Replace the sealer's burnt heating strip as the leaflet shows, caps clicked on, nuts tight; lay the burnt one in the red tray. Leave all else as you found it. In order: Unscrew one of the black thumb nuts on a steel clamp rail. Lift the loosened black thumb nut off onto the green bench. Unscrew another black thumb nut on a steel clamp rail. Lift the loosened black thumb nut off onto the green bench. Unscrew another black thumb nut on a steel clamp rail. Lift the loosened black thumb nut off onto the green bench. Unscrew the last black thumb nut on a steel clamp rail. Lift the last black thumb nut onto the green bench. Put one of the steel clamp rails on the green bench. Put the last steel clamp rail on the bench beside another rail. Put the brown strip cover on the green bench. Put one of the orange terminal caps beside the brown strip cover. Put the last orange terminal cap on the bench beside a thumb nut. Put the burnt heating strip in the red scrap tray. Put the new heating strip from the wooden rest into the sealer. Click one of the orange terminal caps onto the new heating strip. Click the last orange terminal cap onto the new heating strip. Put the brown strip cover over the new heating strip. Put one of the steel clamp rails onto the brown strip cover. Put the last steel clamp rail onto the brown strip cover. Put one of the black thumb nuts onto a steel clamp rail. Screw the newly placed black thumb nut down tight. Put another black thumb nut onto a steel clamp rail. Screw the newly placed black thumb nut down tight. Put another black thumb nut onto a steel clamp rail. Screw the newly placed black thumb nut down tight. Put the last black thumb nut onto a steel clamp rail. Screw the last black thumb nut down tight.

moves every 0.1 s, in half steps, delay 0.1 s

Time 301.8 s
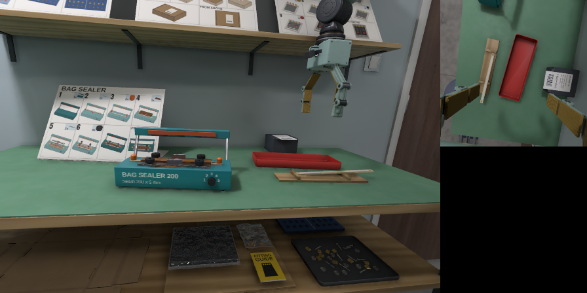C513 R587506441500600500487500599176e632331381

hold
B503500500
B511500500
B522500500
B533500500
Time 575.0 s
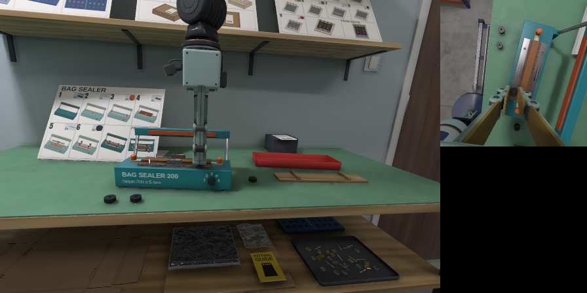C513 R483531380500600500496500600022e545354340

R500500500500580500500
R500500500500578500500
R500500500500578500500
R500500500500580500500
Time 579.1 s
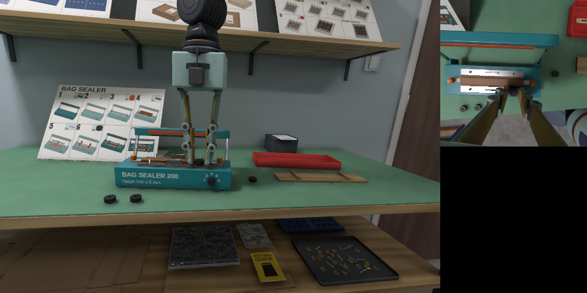C513 R484531380500600500600500498031e545354340

R500500500500422500500
R500500500500422500500
R500500500500420500500
R500500500500420500500
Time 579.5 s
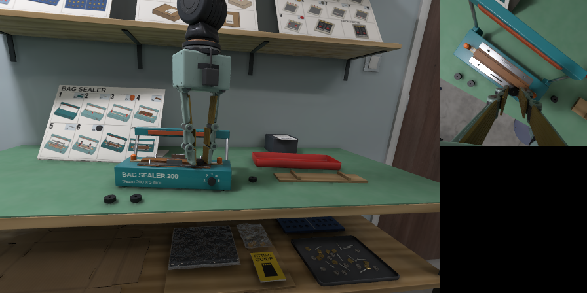C513 R484531380500600500584500555031e545354340

R499500502500422500500
R499500502500422500500
R500500500500420500500
R500500500502420501500
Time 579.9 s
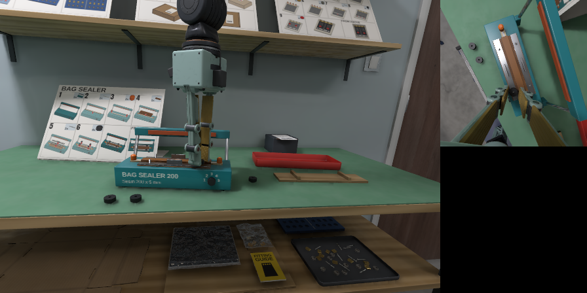C513 R483531380500600500538500593031e545354340

R500500500502420501500
R500500500500420500500
R500500500500422500500
R500500500500422500500
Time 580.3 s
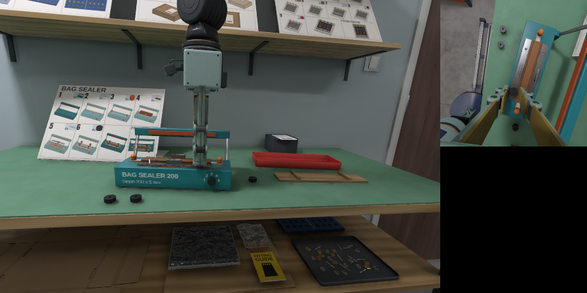C513 R483531380500600500478500598031e545354340

R501500498500420500500
R500500500500420500500
R500500500500422500500
R500500500500422500500
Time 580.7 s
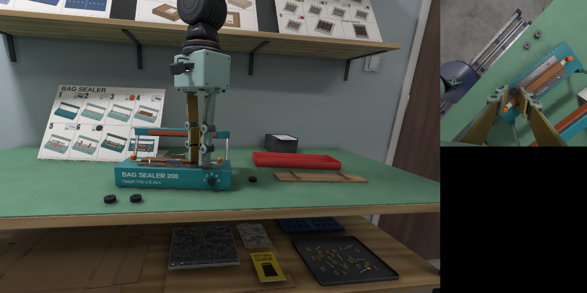C513 R483531380500600500426500568031e545354340

R500500500500420500500
R500500500500420500500
R500500500500440500500
R500500500500472500500
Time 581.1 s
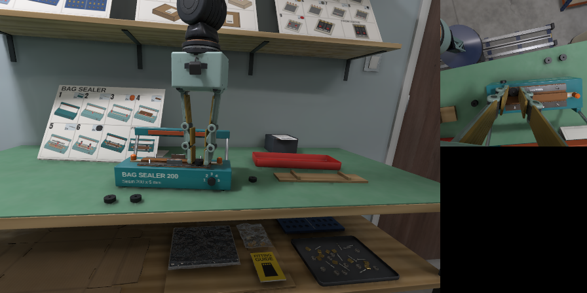C513 R484531380500600500401500514031e545354340

hold
hold
R500500500500500500487
hold
hold
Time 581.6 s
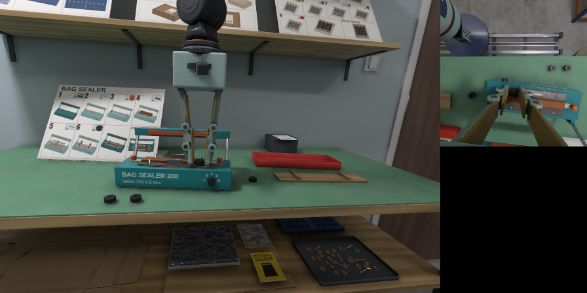C513 R484531380500600500400500501031e545354340

hold
hold
hold
R500500500500506500493
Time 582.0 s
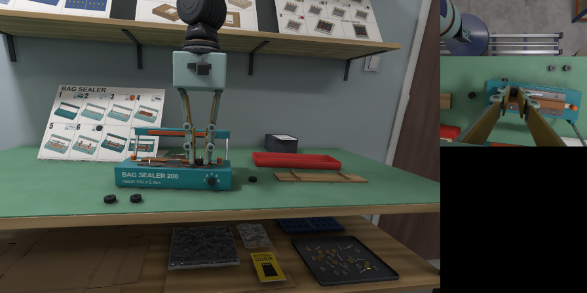C513 R483531380500600500400500501023e545354340

R500500500500534500504
R500500500500564500500
R500500500500578500500
R500500500500580500500
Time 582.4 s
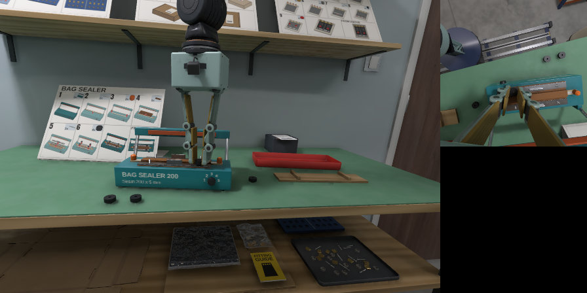C513 R483531380500600500406500533022e545354340

R500500500500580500500
R500500500500578500500
R500500500500578500500
R500500500500580500500
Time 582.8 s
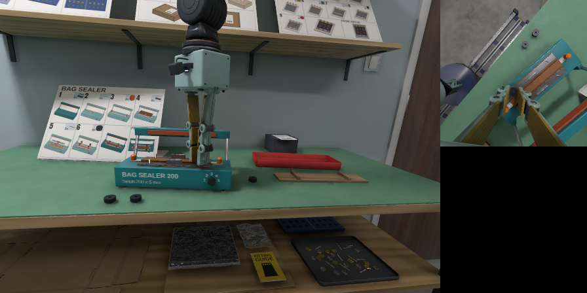C513 R483531380500600500441500581022e545354340

R500500500500580500500
R500500500500580500500
R500500500500580500500
R500500500500578500500
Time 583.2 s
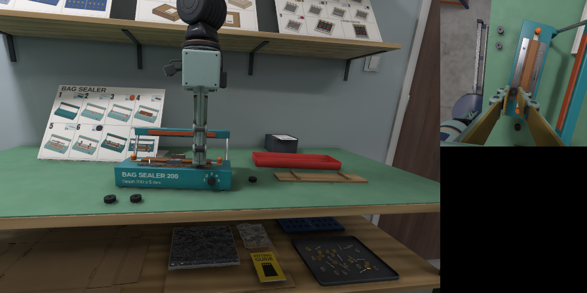C513 R483531380500600500498500600022e545354340

R500500500500578500500
R500500500500580500500
R500500500500580500500
R500500500500580500500
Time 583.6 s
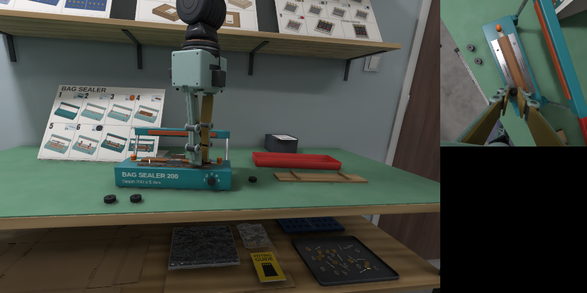C513 R483531380500600500555500584022e545354340

R500500500499580502500
R500500500499578502500
R500500500500578500500
R500500500498580499500
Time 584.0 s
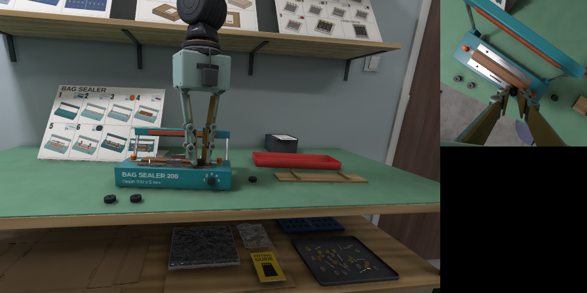C513 R483531380500600501592500538022e545354340

R500500500498580499500
R500500500500580500500
R500500500500580500500
R500500500500580500500
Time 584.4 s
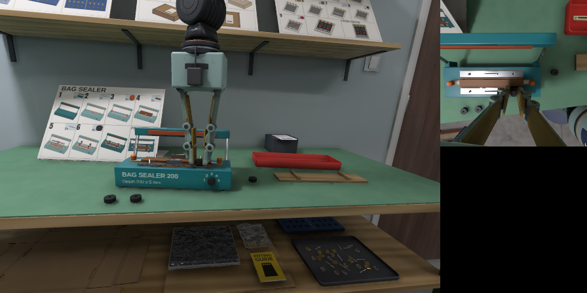C513 R483531380500600500598500478022e545354340

R500500500499580502500
R500500500500578500500
R500500500500578500500
R500500500500580500500
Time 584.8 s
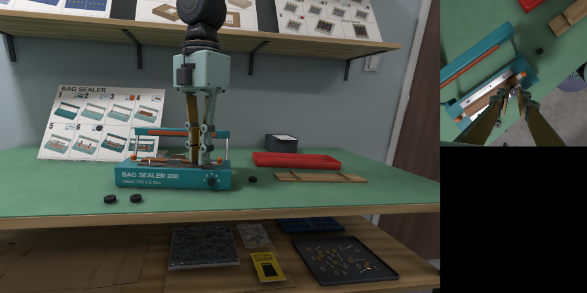C513 R484531380500600500568500427022e545354340

R500500500500580500500
R500500500500580500500
R500500500500578500500
R500500500500552500500
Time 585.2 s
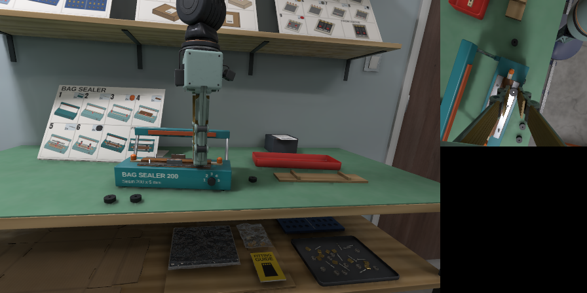C513 R484531380500600500514500401022e545354340

R500500500500520500500
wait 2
R500500500500500500510
R500500500500500500508
hold
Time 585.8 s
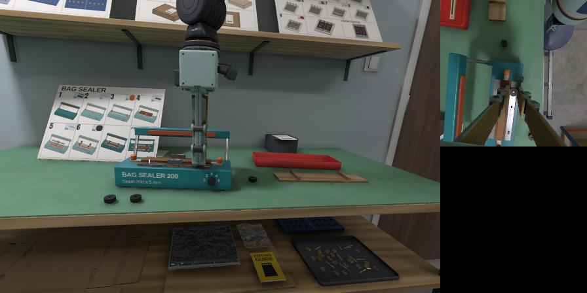C513 R484531380500600500498500400022e545354340

hold
hold
hold
R500500500500486500500
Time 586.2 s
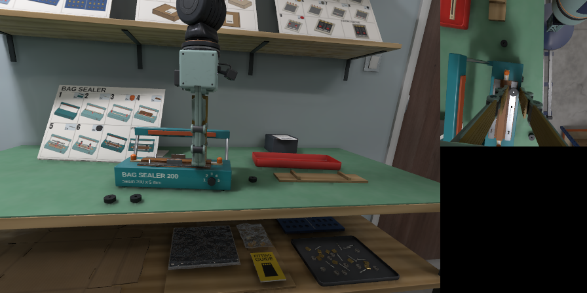C513 R484531380500600500498500400033e545354340

R500500500500456500500
R500500500500430500500
R500500500500422500500
R500500500500420500500
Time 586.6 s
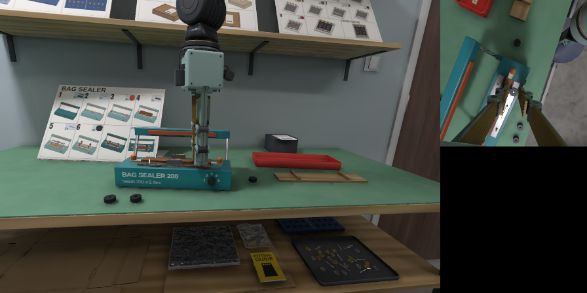C513 R484531380500600500535500406031e545354340

R500500500500420500500
R500500500500420500500
R500500500500422500500
R500500500500422500500
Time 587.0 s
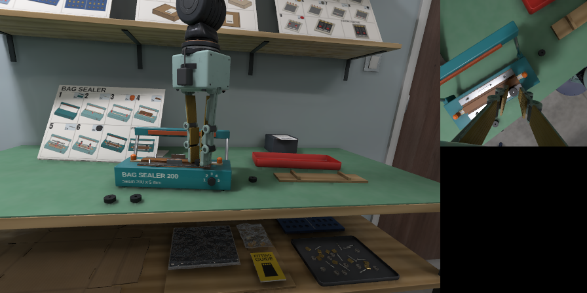C513 R484531380500600500582500443031e545354340

R500500500500420500500
R500500500500420500500
R500500500500420500500
R500500500500422500500
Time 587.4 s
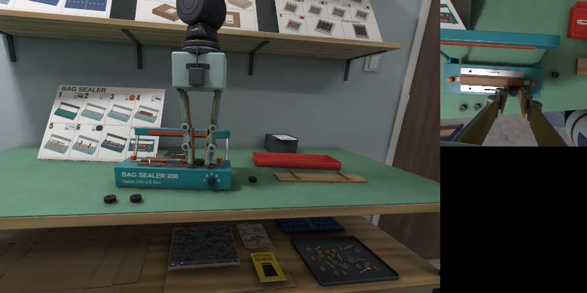C513 R484531380500600500600500499031e545354340

R500500500500422500500
R500500500500420500500
R500500500500420500500
R500500500500420500500
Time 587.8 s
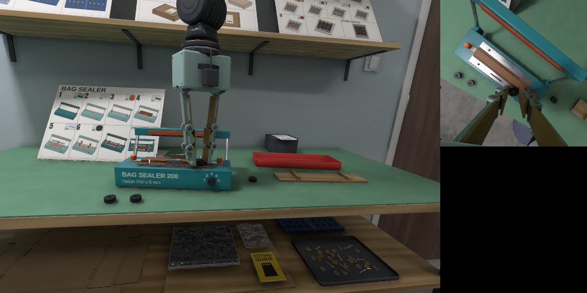C513 R484531380500600500583500556031e545354340

R500500500500420500500
R500500500500422500500
R500498500500422500500
R500498500500420500500
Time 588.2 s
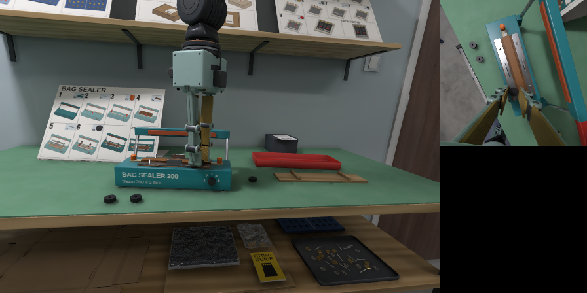C513 R484531380500600500536500593031e545354340

R500500500500420500500
R500502500500422500500
R500500500500422500500
R500500500500420500500
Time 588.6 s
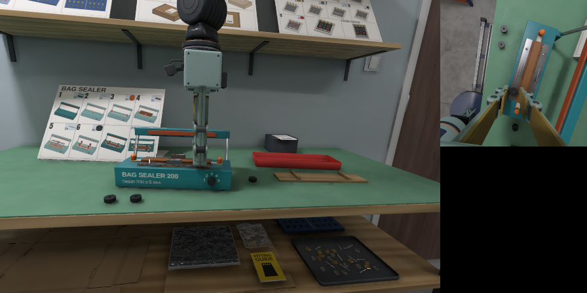C513 R484531380500600500477500597031e545354340

R499500502500420500500
R499500502500422500500
R500500500500422500500
R500500500502420501500
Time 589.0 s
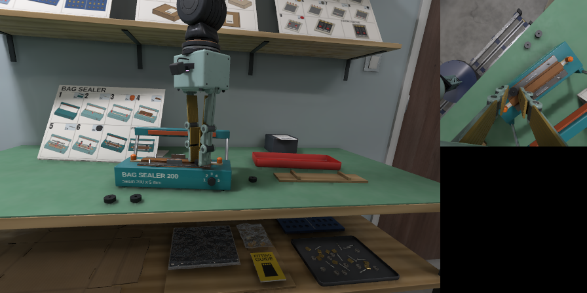C513 R483531380500600500426500567031e545354340

R500500500502420501500
R500498500500420500500
R500500500500428500500
R500500500500458500500
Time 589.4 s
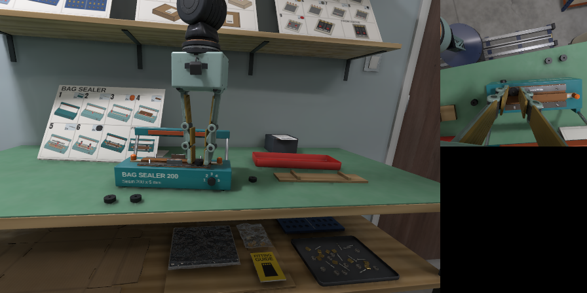C513 R483531380500600500401500513031e545354340

hold
R500500500
hold
R500500500500500500481
hold
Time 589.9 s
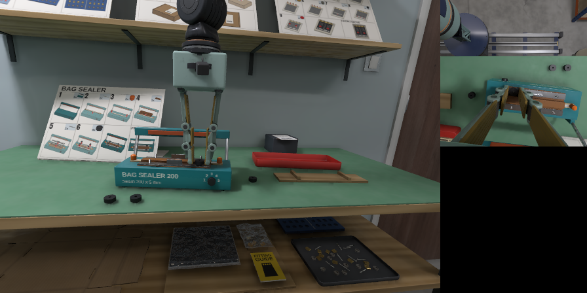C513 R483531380500600500400500501031e545354340

hold
hold
hold
hold
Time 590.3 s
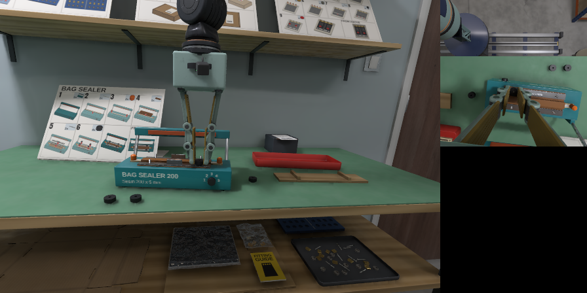C513 R484531380500600500400500501022e545354340

R500500500500508500500
R500500500500538500500
R500500500500568500500
R500500500500580500500
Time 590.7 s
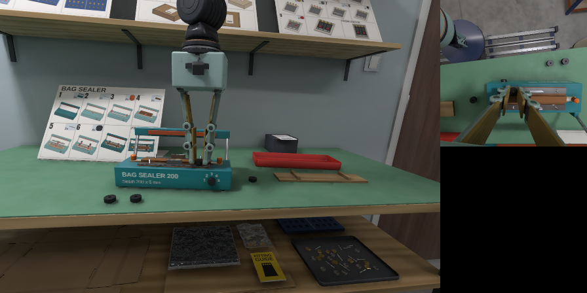C513 R484531380500600500402500520022e545354340

R500500500500582500500
R500500500500582500500
R500500500500582500500
R500500500500582500500
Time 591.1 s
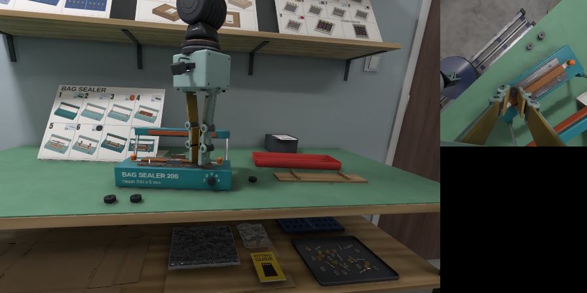C513 R484531380500600500432500574022e545354340

R500500500500582500500
R500500500500582500500
R500500500499582502500
R500500500499582502500
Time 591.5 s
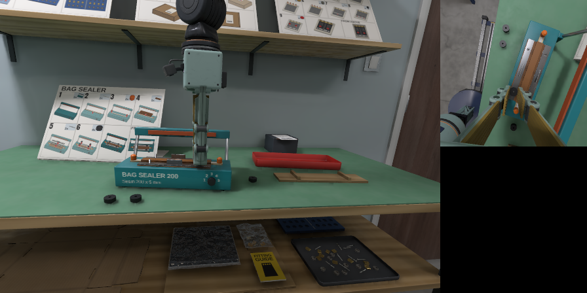C513 R484531380500600500488500599022e545354340

R500500500500582500500
R500500500500582500500
R500500500500582500500
R500500500500582500500
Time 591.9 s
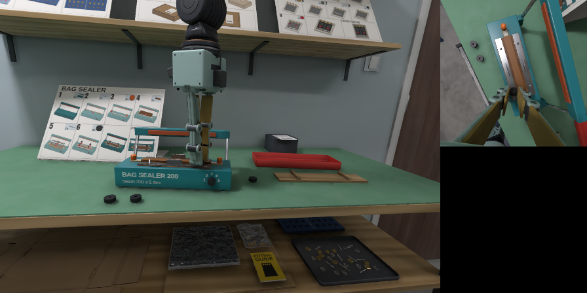C513 R484531380500600500548500587022e545354340

R500500500499582502500
R500500500499582502500
R500500500500582500500
R500500500498582499500
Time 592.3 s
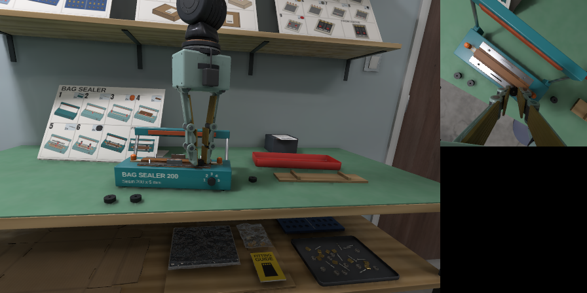C513 R484531380500600501590500543022e545354340

R500500500499582502500
R500500500500582500500
R500500500500582500500
R500500500499582502500
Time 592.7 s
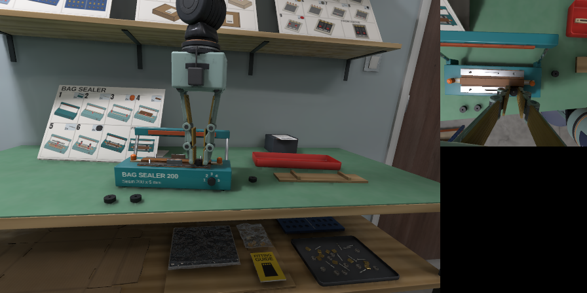C513 R483531380500600500598500482022e545354340

R500500500499582502500
R500500500500584500500
R500500500500584500500
R500500500500582500500
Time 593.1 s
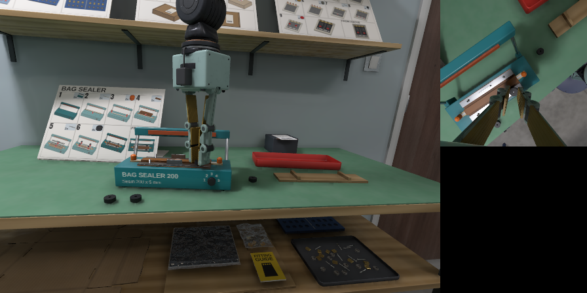C513 R483531380500600500569500427022e545354340

R500500500499582502500
R502500501499582502500
R500500500500584500500
R500500500501580498500
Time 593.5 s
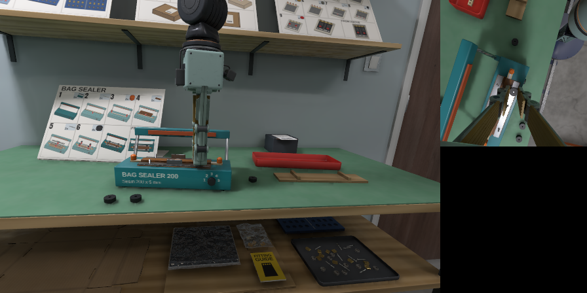C513 R483531380499600500515500401022e545354340

R500500500500554500500
R500500500499522502500
hold
hold
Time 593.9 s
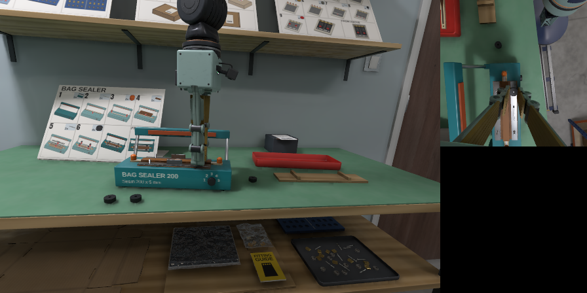C513 R483531380500600500484500401022e545354340

R500500500498504499511
hold
R500500500500502500500
hold
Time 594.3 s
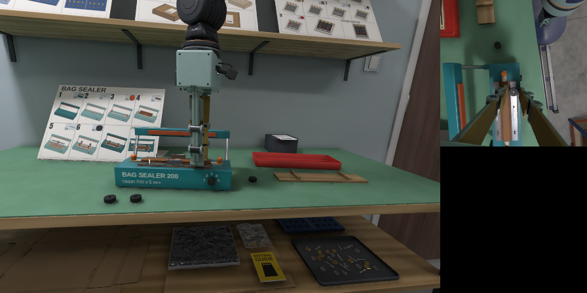C513 R483531380500600500483500401034e545354340

hold
hold
R500484500
R502470501500496500500
R511464503500470500500
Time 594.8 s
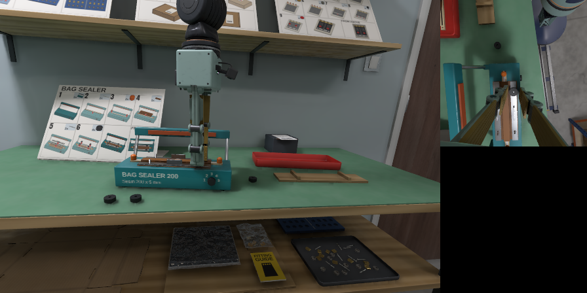C513 R483530380500600500483500401034e546353340

R520472508500442500500
R530480511500428500500
R536486511500426500500
R538492512501426498500
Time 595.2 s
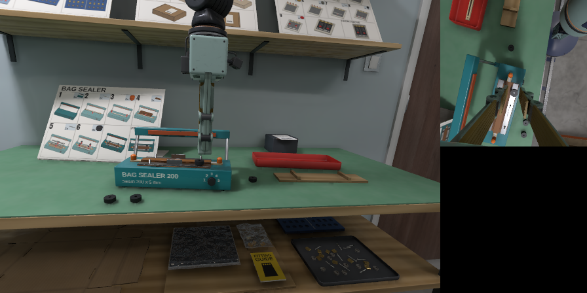C513 R488523382499600500519500402034e552350338

R540494514501426498500
R540498514501428498500
R540500514501428498500
R540500512501426498500
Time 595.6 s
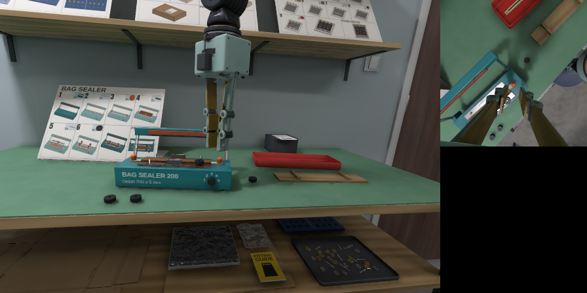C513 R496522384499600500568501427034e558347338

R538502514501426498500
R538506514501428498500
R540508514501428498500
R538508514501428498500
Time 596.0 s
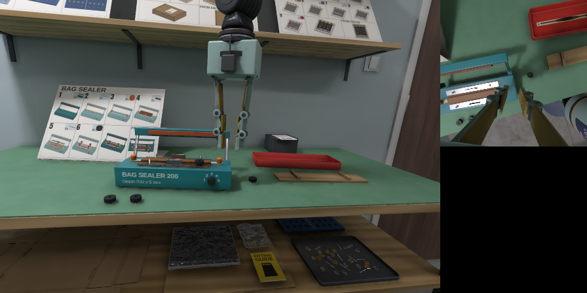C513 R504523387499600500597501474034e562346340

R538510512502426499500
R536516511502426499500
R536518513501428498500
R534522512501428496500
